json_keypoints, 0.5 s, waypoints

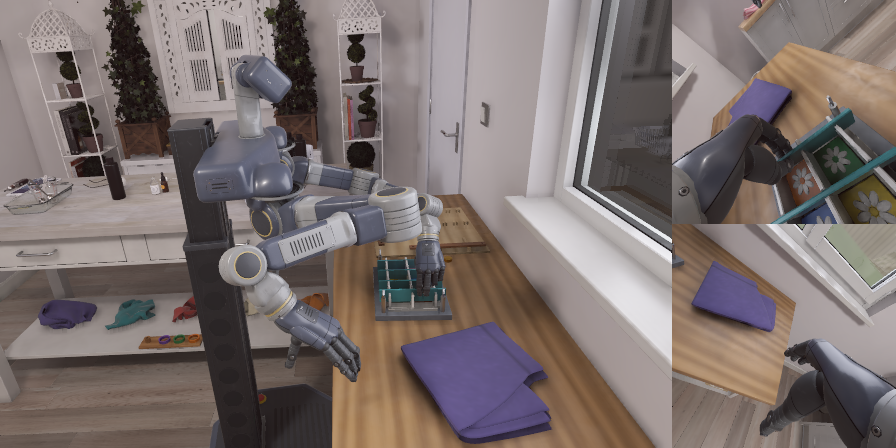R 140 -527 202, 0 0 -100, 96 -27 0, 96, tips 15 -12 123, 21 106 124, 4 106 125, -13 107 122, -28 104 102. L 454 -125 71, 0 -1 -100, 24 97 -1, 1, tips 15 -39 124, 23 -55 125, 6 -54 125, -10 -43 56, -22 -42 51. Base. Camera 113 -1178 755, 10 91 -40, 99 -13 -5
{"right": {"points": [139.7, -527.0, 321.8, 83.9, -511.3, 201.8, 195.7, -542.2, 201.8], "thumb": [15.0, -12.0, 123.1], "index": [21.1, 105.7, 124.2], "middle": [4.0, 106.3, 125.3], "ring": [-12.5, 106.7, 121.6], "little": [-28.1, 104.4, 102.2]}, "left": {"points": [454.8, -124.1, 191.1, 456.8, -115.4, 71.0, 451.8, -135.5, 71.2], "thumb": [14.5, -38.6, 124.0], "index": [23.0, -54.9, 124.9], "middle": [5.9, -53.7, 125.3], "ring": [-9.8, -43.0, 55.5], "little": [-22.0, -42.0, 50.6]}, "base": [0.0, 0.0, 0.000]}

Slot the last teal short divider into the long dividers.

{"right": {"points": [139.7, -526.8, 321.8, 83.9, -511.0, 201.8, 195.7, -541.9, 201.8]}, "left": {"points": [455.2, -124.2, 183.2, 457.1, -115.8, 63.1, 452.3, -135.2, 63.3], "thumb": [13.5, -57.6, 116.0], "index": [21.3, -45.5, 121.1], "middle": [5.4, -43.1, 119.5], "ring": [-9.9, -42.4, 56.1], "little": [-21.6, -42.0, 50.7]}, "base": [0.0, 0.2, 0.000]}
